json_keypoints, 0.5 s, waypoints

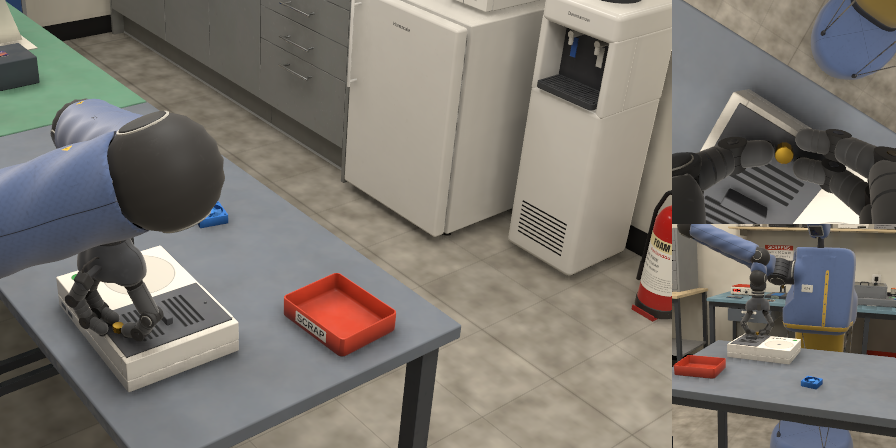R 544 -218 69, 0 0 -100, -45 89 0, 19, tips 0 -21 158, 15 20 160, -15 20 160. Camera 14 -1387 1020, 55 66 -51, 79 -62 5
{"arm": {"points": [544.1, -218.0, 189.4, 553.1, -235.6, 69.5, 535.7, -201.1, 69.4], "thumb": [0.0, -21.2, 158.5], "index": [15.2, 20.1, 160.1], "middle": [-15.2, 19.9, 160.1]}}

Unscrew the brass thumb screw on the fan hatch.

{"arm": {"points": [543.2, -218.1, 189.0, 538.9, -237.5, 69.0, 547.7, -199.6, 68.9], "thumb": [0.0, -21.1, 158.5], "index": [15.2, 20.2, 160.0], "middle": [-15.2, 19.8, 160.1]}}
